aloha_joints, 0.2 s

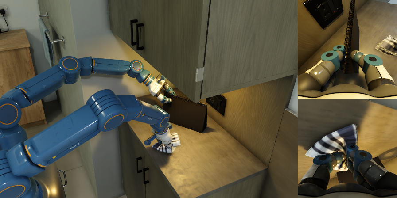R joints -8 62 5 75 -16 25 -78, 637 17 26, 33 33 -89, -17 94 28, 0, tips 0 -14 114, 16 2 117, -16 5 118. L joints 28 69 43 48 -15 39 20, 755 189 125, 58 -56 -59, -75 -66 -11, 8, tips 0 18 116, 15 -10 121, -15 -14 119. Torso joints 82. Camera 147 -874 862, 36 77 -52, 90 -43 -1
[0.484, 1.197, 0.756, 0.836, -0.254, 0.683, 0.344, 0.07, 0.000, 0.018, 0.116, 0.015, -0.010, 0.121, -0.015, -0.014, 0.119, -0.138, 1.084, 0.079, 1.309, -0.282, 0.437, -1.354, 0.00, 0.000, -0.014, 0.114, 0.016, 0.002, 0.117, -0.016, 0.005, 0.118, 0.082]

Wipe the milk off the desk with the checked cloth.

[0.481, 1.204, 0.754, 0.829, -0.256, 0.683, 0.342, 0.00, 0.000, 0.013, 0.115, 0.015, -0.009, 0.119, -0.015, -0.011, 0.118, -0.027, 1.048, 0.124, 1.352, -0.291, 0.439, -1.435, 0.00, 0.000, -0.006, 0.109, 0.015, -0.007, 0.110, -0.015, 0.000, 0.115, 0.082]
